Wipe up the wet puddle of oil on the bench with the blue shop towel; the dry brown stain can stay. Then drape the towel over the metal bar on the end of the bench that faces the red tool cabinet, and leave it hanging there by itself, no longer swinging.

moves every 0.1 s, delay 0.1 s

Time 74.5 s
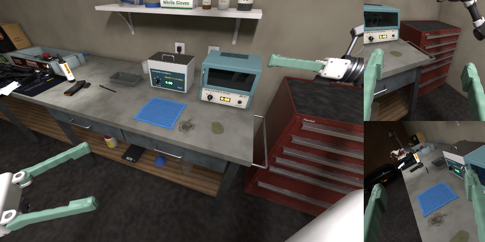C542 R574544374419507559558526577124e650589276 L453572293588507548548503412124e377612199

hold
R497502501
R493505501499501499500
R485510503498502497500
R476516506498503495500
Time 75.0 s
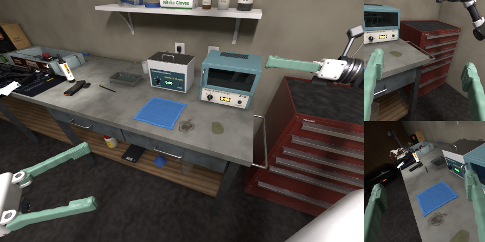C542 R572545375420508560559526576124e650589276 L453572293588507548548503412124e377612199

R467523508497504494500
R461527509496505493500
R457529509496506492500
R456530510495506492500
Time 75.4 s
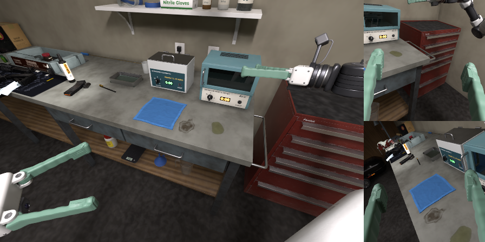C542 R557555378425519564566524571124e650586280 L453572293588507548548503412124e377612199

R462527508496505493500
R470521507497504494500e505471522
R475517505497503495500e505469521
R478516505497502496493e501468522
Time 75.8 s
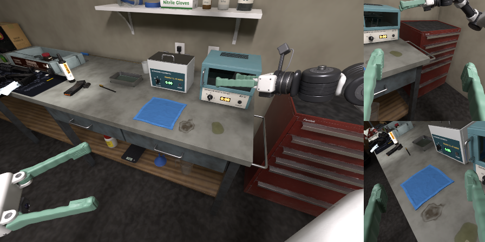C542 R542566382432530567573521565124e652575290 L453572293588507548548503412124e377612199

R480514505498502497500e498474520
R484512505499502497500e494486518
R485511504499502497500e487503519
R485511503498502497500e480517521
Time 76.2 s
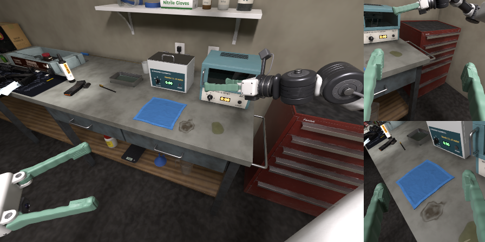C542 R534572384436535569576518562117e651564299 L453572293588507548548503412124e377612199

R485511504498502497500e476522521
R481514505498503496493e469526525
R474518506497503495500e459528531
R468521507496504494491e452524536
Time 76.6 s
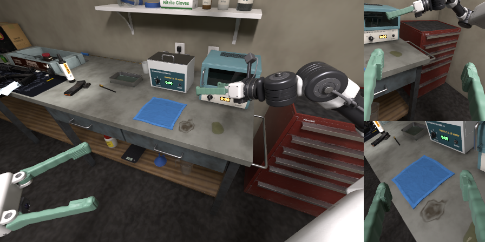C542 R526577386441540570580516558110e641573309 L453572293588507548548503412124e377612199

R463525508496505493500
R459528509496505492488
R457529509495505492500
R457529509495506492485e440497532
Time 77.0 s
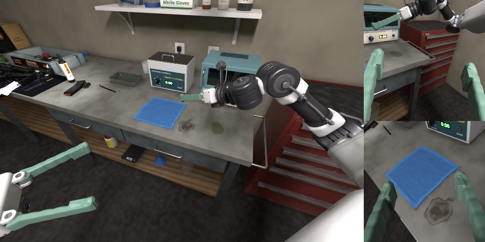C542 R508590390451551571585511551091e611583327 L453572293588507548548503412124e377612199

R457529509495506492500e446483531
R458529509496506492487e449475529
R462527508496505492500e452475524
R467524506496504493496e457477518
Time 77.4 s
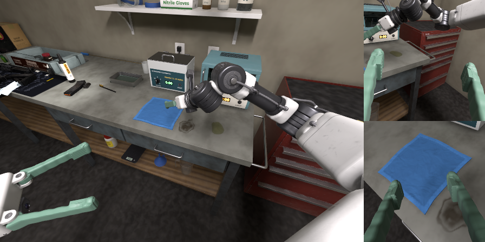C542 R492601393462559571590504544070e594577337 L453572293588507548548503412124e377612199

R477517504497503496500e468485510
R486511503498502497500
R494505501
R497501500
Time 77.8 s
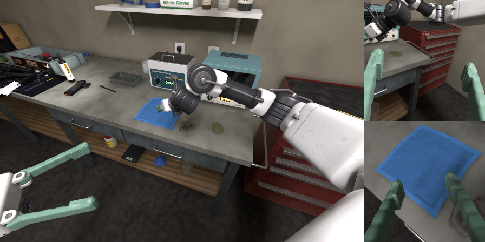C542 R483607395469564570591500540068e580571342 L453572293588507548548503412124e377612199

hold
hold
R500505502
R499512505
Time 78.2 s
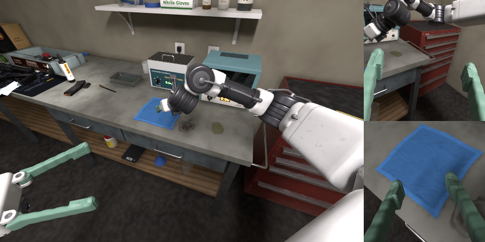C542 R482607395469564570591500541068e578571342 L453572293588507548548503412124e377612199

R498523509
R497531513
R496538515
R496540515
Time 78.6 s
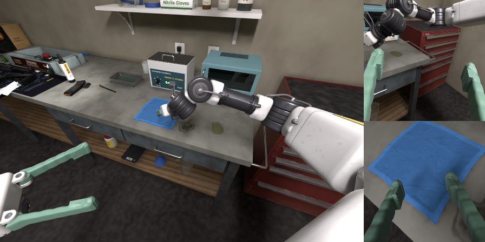C542 R481618400470565570592500540068e581574340 L453572293588507548548503412124e377612199

R497535512
R498528507
R499522503
R500517500500500501489
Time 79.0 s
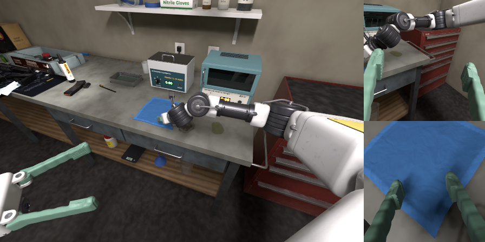C542 R480632404469565570592500540068e582578339 L453572293588507548548503412124e377612199

R501510500
R500504500500499500490
R500504499500499500490
R500505500500500500490
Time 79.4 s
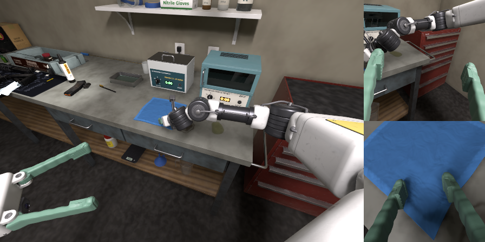C542 R480635405469564570591500541057e583578339 L453572293588507548548503412124e377613199

R500505500499500499490
R500506499499500499490
R500506499499500500490
R500507499500499500490
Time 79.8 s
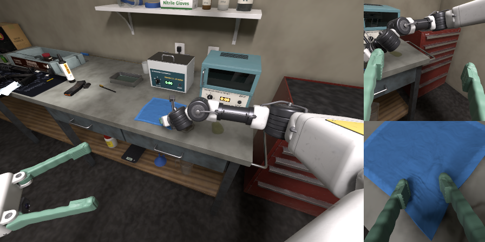C542 R480635405469564571592500540047e583579339 L453572293588507548548503412124e377613199

R500507499499499499490
R500507499499500499490
R500508500499500500490
R500508500499500500490
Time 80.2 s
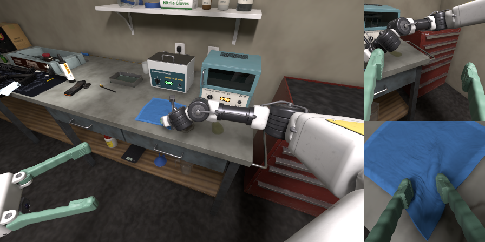C542 R480635405469564571592500540035e583579339 L453572293588507548548503412124e377613199

R501503500499500499490
R500497499499500499490
R500485500500500500490
R502474500500499500491
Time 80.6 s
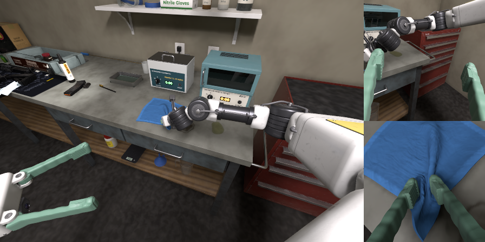C542 R480634404469564570592500540015e583578338 L453572293588507548548503412124e377612199

R511472499500499500494
R521478497500498500500
R534487496500497500500
R544494496499496500500
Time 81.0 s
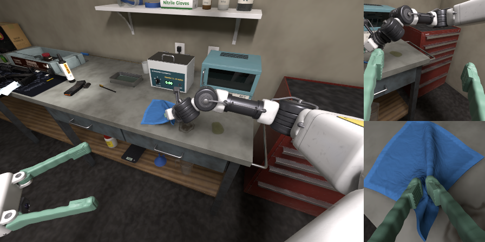C542 R486624404467564570591500542006e588576339 L453572293588507548548503412124e377612199

R549499495499495500500
R550499494500495500500
R550500493500495500500
R550500494500495500500
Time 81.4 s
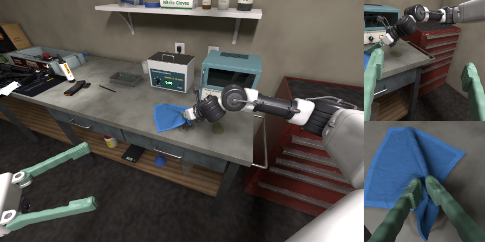C542 R507623401463564567587500548006e609572334 L453572293588507548548503412124e377612199

R550501495500495500500
R549501495500496500500
R543500495500496500500
R535500496500496500500
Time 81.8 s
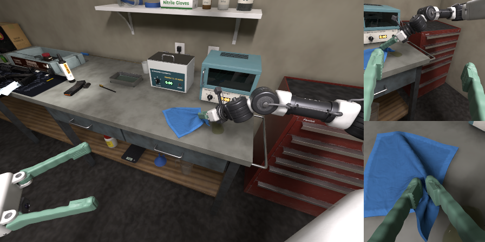C542 R528623398459564565584500554006e630565323 L453572293588507548548503412124e377612199

R525500497
R515500498500498500500
R507501500
hold
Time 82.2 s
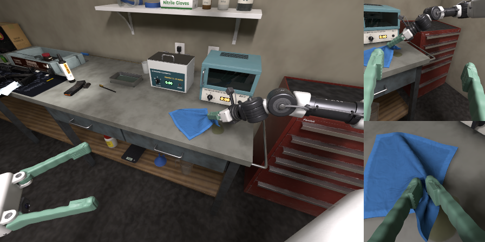C542 R538623397457564563582500557006e640560316 L453572293588507548548503412124e377613199

R500500500
hold
hold
hold
